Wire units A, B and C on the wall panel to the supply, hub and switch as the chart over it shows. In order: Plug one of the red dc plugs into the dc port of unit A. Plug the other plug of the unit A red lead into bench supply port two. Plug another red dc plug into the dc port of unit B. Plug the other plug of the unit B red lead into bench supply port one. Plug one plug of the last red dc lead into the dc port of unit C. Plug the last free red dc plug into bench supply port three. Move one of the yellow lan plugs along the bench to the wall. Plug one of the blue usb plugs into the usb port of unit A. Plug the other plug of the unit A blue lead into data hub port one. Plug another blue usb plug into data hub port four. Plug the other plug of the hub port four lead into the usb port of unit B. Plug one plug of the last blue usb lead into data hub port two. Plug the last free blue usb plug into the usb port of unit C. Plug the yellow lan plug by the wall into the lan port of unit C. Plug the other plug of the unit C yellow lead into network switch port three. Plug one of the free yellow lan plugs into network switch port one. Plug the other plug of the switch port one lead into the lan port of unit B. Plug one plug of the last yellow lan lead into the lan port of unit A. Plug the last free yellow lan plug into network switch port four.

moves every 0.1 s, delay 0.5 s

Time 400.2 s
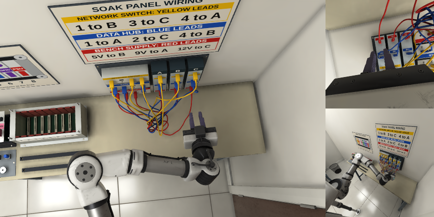C576 R525752313493545589401503490022e441698261

R498506513501500500500
R499502507
R500501502
hold
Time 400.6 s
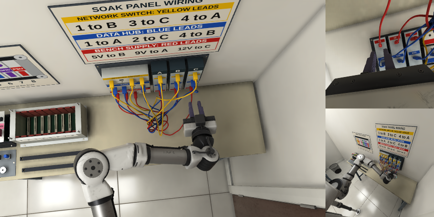C576 R524757325491542590400500490022e444702264

hold
R500501504
R499502508
R499503512500501501500
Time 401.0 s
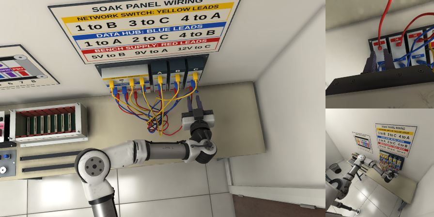C576 R524759330491541591400500490022e444704264

R498503514
R498504514
R499505512
R500505509
R499503507
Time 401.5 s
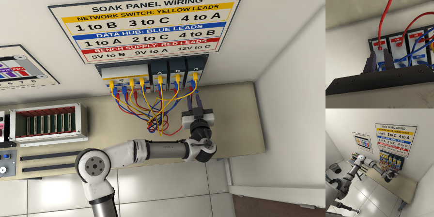C576 R523760331491541591400500490022e444705264

hold
hold
hold
R500500500500500500478
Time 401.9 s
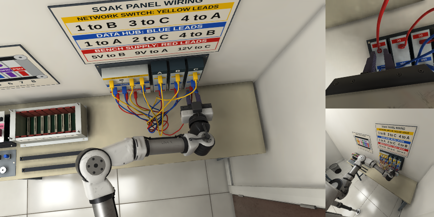C576 R523761337492541591400500491022e445706265

hold
hold
hold
hold
hold
